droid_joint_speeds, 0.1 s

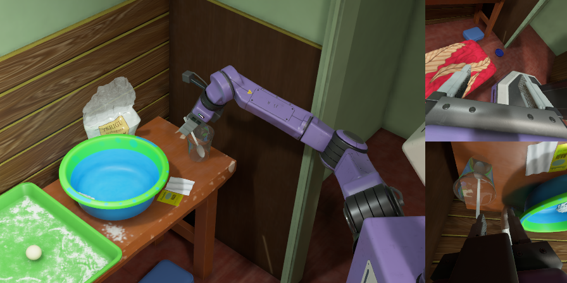R joints 151 111 52 79 37 89 -31, 410 -767 641, 43 -31 -85, 42 90 -11, 44. L joints 91 48 74 103 128 57 -74, 445 25 603, -22 -79 -57, -96 7 27, 94. Torso joints 397. Camera 506 607 1713, -9 -77 -63, -100 8 4

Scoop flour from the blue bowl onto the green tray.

[-0.16, -0.11, 0.08, -0.31, 0.25, -0.23, 0.40, 0.53, 0.00, 0.00, 0.00, 0.00, 0.00, 0.00, 0.00, 0.00, 0.000]
